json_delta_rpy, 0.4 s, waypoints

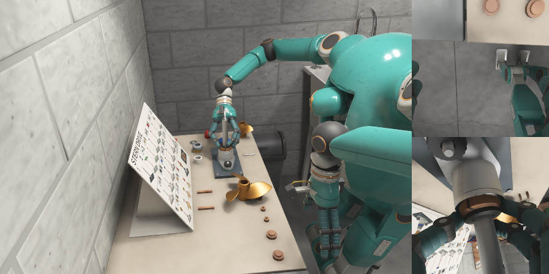R 445 -157 881, 7 71 -70, -96 25 15, 30, tips 0 -25 145, 12 29 147, -12 17 145. L 276 308 907, 0 0 -100, 0 -100 0, 126, tips 0 75 145, 12 -74 147, -12 -74 147. Base. Camera 535 842 1453, -2 -88 -47, -100 5 -5

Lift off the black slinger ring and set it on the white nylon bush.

{"right": {"position": {"x": -0.1, "y": 0.1, "z": 6.1}, "rotation": {"roll": 0.0, "pitch": -0.1, "yaw": 0.0}, "grip": 0.12, "thumb": {"thumb_x": 0.0, "thumb_y": 20.9, "thumb_z": -8.0}, "index": {"index_x": 0.0, "index_y": -20.9, "index_z": -6.0}, "middle": {"middle_x": 0.0, "middle_y": -9.0, "middle_z": -3.0}}, "left": {"position": {"x": -0.1, "y": -0.1, "z": 0.1}}, "base": {"forward": -0.1, "left": 0.2, "turn_left": 0.0}}
